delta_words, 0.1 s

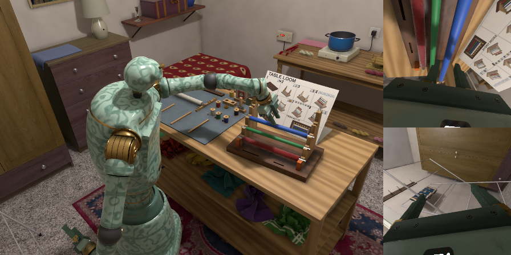R -635 1100 848, -74 -40 54, -8 85 53, 110. L 349 782 1182, 46 89 5, 58 -34 74, 34. Base. Camera 1767, -4 56 83, 100 7 0

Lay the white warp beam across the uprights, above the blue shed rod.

R right 0 L left 28 up 14 away 16 tipnear 1 B500500500
